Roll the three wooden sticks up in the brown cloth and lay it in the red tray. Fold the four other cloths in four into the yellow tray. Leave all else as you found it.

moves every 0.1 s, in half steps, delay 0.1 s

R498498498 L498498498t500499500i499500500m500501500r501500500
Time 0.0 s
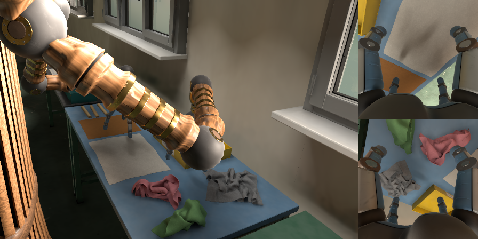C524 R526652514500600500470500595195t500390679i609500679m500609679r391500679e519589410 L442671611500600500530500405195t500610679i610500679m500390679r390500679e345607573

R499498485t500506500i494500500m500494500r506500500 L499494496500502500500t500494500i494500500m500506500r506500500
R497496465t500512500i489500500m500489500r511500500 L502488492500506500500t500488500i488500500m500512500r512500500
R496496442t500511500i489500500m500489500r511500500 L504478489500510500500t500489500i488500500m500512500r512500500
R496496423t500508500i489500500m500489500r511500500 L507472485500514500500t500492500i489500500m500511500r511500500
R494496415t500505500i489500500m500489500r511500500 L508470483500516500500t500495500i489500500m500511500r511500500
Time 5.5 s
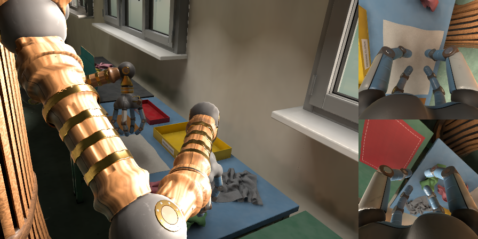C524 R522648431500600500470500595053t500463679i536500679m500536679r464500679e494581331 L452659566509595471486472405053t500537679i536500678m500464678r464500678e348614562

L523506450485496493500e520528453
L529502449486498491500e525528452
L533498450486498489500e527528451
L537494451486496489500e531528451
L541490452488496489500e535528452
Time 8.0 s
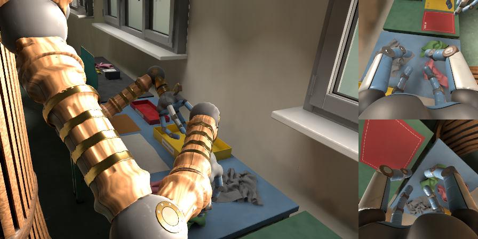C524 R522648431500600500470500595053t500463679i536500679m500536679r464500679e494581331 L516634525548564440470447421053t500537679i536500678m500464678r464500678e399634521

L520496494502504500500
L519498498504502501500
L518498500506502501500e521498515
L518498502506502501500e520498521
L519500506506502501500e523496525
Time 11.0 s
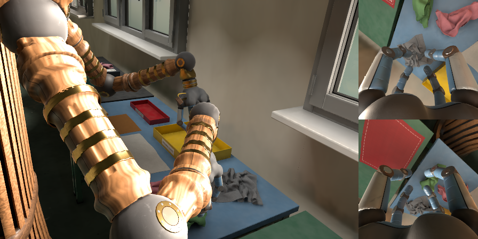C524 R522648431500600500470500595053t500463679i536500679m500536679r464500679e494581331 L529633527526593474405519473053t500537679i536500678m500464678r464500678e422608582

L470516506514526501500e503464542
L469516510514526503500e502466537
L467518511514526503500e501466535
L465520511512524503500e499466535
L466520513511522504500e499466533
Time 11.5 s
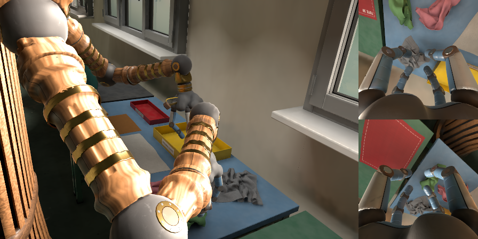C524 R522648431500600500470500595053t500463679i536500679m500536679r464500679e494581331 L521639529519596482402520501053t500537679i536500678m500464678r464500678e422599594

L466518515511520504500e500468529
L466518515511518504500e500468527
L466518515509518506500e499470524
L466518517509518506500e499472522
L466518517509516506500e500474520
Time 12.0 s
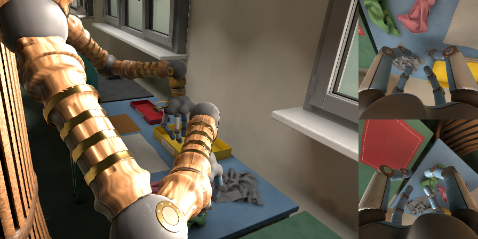C524 R522648431500600500470500595053t500463679i536500679m500536679r464500679e494581331 L512644534512599489403515522053t500537679i536500678m500464678r464500678e420590602

L468516516507514506500e500474518
L470514516507514506500e500474518
L470514516507512508500e499478516
L470512516505510507500e499480514
L472512515505510505500e497482514
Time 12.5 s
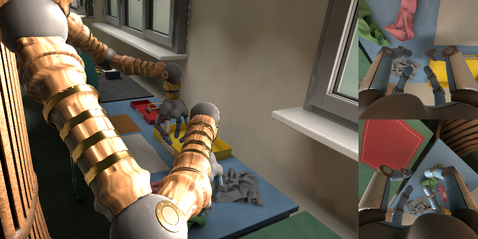C524 R522648431500600500470500595053t500463679i536500679m500536679r464500679e494581331 L503649538506600495407507535053t500537679i536500678m500464678r464500678e418583607

L475510513505510505500e502482511
L477508511503508505500e500484508
L479508510503508503500e500486508
L482506508503506503500
L484504507501504504500
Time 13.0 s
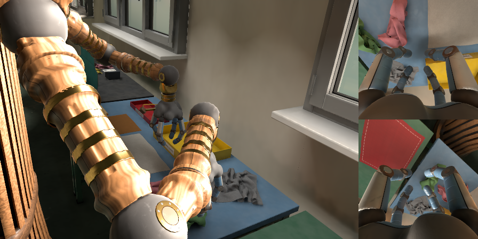C524 R522648431500600500470500595053t500463679i536500679m500536679r464500679e494581331 L497652542502600499410503543053t500537679i536500678m500464678r464500678e416579611

L488504508502504502500
L491502506
L493500503502502502500
L494500501
hold
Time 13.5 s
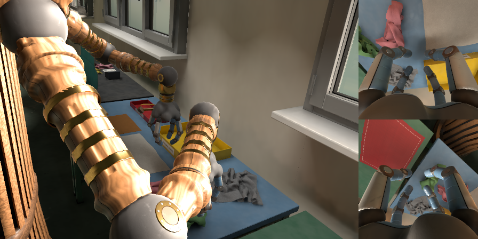C524 R522648431500600500470500595053t500463679i536500679m500536679r464500679e494581331 L494653543500600500411500546053t500537679i536500678m500464678r464500678e416577612

hold
hold
B500502500
B499506501
B497512502
L497500503 B496518503
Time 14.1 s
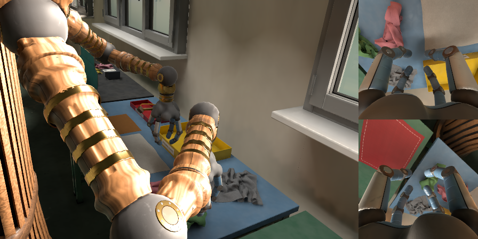C524 R522648433500600500469500595053t500463679i536500679m500536679r464500679e493581332 L493653545499600500411499546053t500537679i536500678m500464678r464500678e415577613

B495523504
B494528505
B493534505
B492539506
B491543507
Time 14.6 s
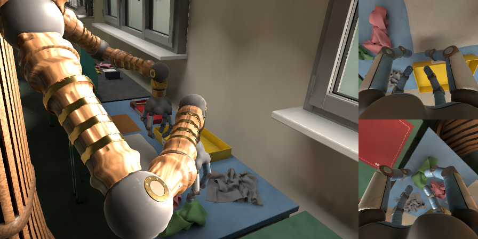C524 R514648449500600500468500595053t500463679i536500679m500536679r464500679e488581346 L484653561499600500410499544053t500537679i536500678m500464678r464500678e405577626

B490547508
B489551509
B488554509
B488557509
B487560510
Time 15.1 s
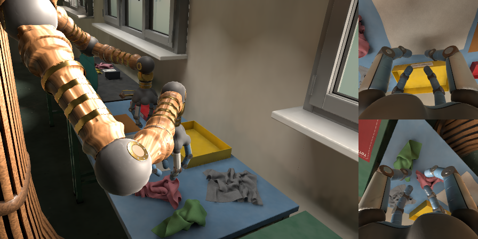C524 R499648478500600500465500594053t500463679i536500679m500536679r464500679e477581373 L466653589500600500409500541053t500537679i536500678m500464678r464500678e386577650

B487563511
B486565511
R498498502 B486566511
B486567511
B486567511
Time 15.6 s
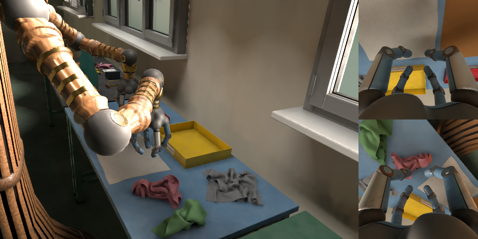C524 R479648515500600500461500592053t500463679i536500679m500536679r464500679e462581408 L441653624500600500407500537053t500537679i536500678m500464678r464500678e359577681

B485567511
B485567511
B486566511
B487564511
B487562510
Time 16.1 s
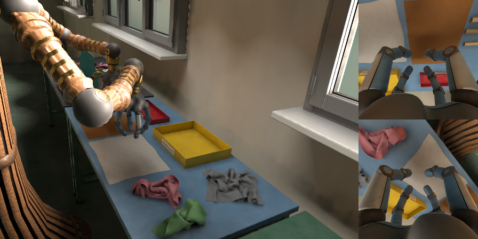C524 R457648551500600500457500590053t500463679i536500679m500536679r464500679e445581445 L414653659500600500406500533053t500537679i536500678m500464678r464500678e330577712

B487560510
B487558510
B488554509
B489550508
B490547508
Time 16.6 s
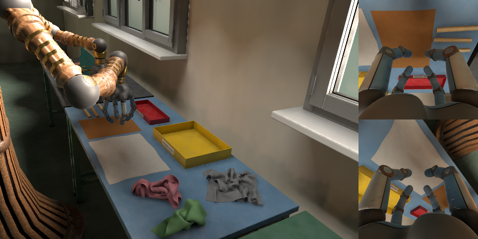C524 R436648582500600500453500588053t500463679i536500679m500536679r464500679e428581476 L390653688500600500405500530053t500537679i536500678m500464678r464500678e303577739

B491543507
B493538506
B494533506
B494528505
B495522503
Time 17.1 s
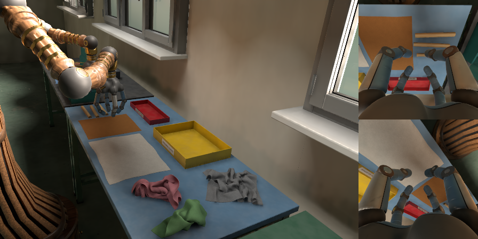C524 R422648603500600500451500587053t500463679i536500679m500536679r464500679e416581497 L373653707500600500404500527053t500537679i536500678m500464678r464500678e284577757

B496517502
B498512502
B499506501
hold
hold
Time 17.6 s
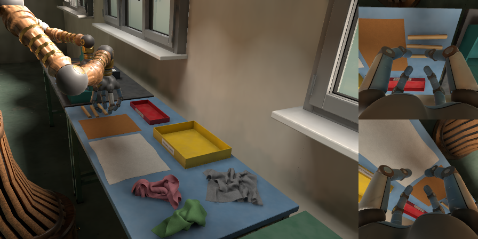C524 R418648609500600500451500587053t500463679i536500679m500536679r464500679e411581505 L367653713500600500404500527053t500537679i536500678m500464678r464500678e277577764

hold
hold
hold
hold
hold
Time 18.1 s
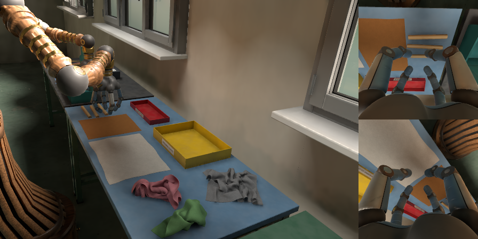C524 R418648609500600500451500587053t500463679i536500679m500536679r464500679e411581505 L368653713500600500404500527053t500537679i536500678m500464678r464500678e277577763

hold
hold
L506508511t500498499i498500499m500502499r502500499
L515520528t500495498i494500498m500506498r506500498
L522532540t500499500i499500500m500501500r501500500
L525540546t500498499i496500499m500504499r504500499
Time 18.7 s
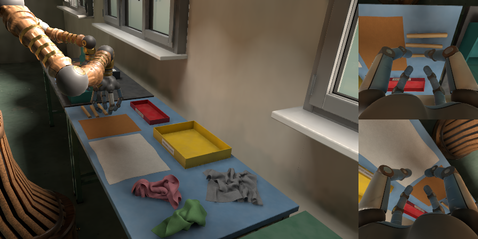C524 R418648609500600500451500587053t500463679i536500679m500536679r464500679e411581505 L369656716499600500404499527049t500535678i534500678m500466678r466500678e277578763

L525544546t500502501i503500501m500497501r497500501
L522548541i503500501m500497501r497500501
L519550535
L516550530
L511552525
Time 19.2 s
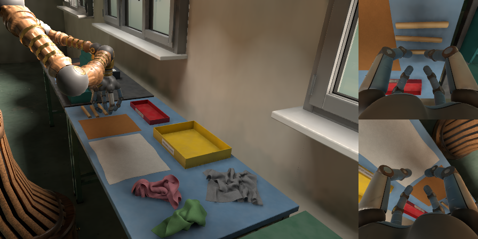C524 R418648609500600500451500587053t500463679i536500679m500536679r464500679e411581505 L376669728499600499404499527051t500535678i535500678m500465678r465500678e280580762

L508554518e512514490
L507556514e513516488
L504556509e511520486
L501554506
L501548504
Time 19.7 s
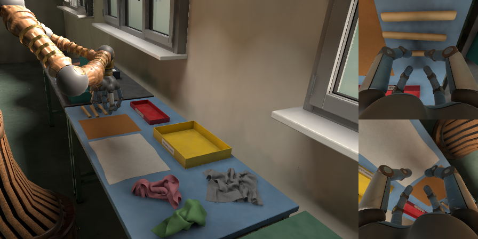C524 R418648609500600500451500587053t500463679i536500679m500536679r464500679e411581505 L379685733499600500404499527051t500535678i536500678m500464678r464500678e283585758

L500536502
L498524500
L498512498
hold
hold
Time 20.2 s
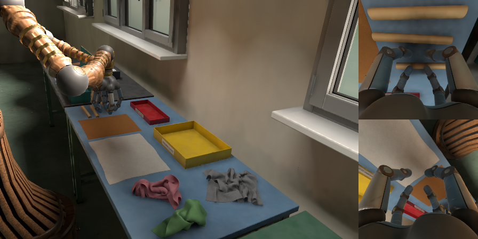C524 R418648609500600500451500587053t500463679i536500679m500536679r464500679e411581505 L380694734499600500404499527051t500535678i536500678m500464678r464500678e284589756

hold
hold
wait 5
L500490502
L501480504500500498500
L504478509
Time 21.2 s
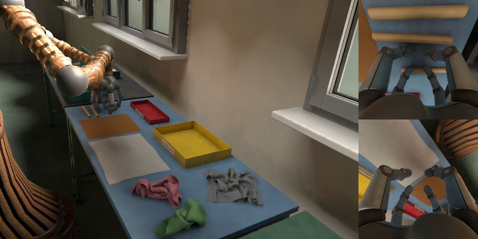C524 R418648609500600500451500587053t500463679i536500679m500536679r464500679e411581505 L380694734500600500404500527051t500535678i536500678m500464678r464500678e284589756

L507482514
L512490521
L515496526
L518498528
L519498527e524488503
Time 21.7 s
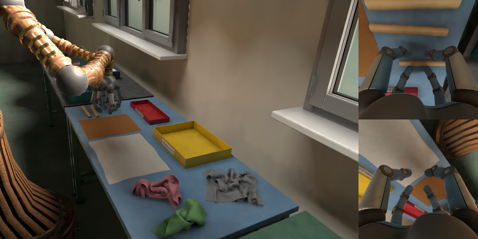C524 R418648609500600500451500587053t500463679i536500679m500536679r464500679e411581505 L383690739500600500404500527051t500535678i536500678m500464678r464500678e285587757

L514502521
L509506514500502498500
L505514507
L503522507
L502520502
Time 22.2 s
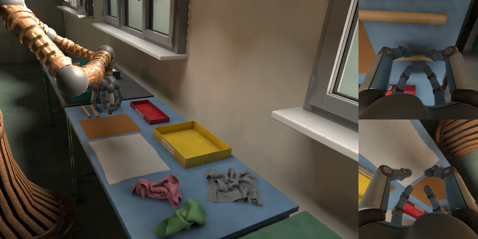C524 R418648609500600500451500587053t500463679i536500679m500536679r464500679e411581505 L387692745501600500404501527051t500535678i536500678m500464678r464500678e289585757

L500514500
L498506500
hold
hold
hold
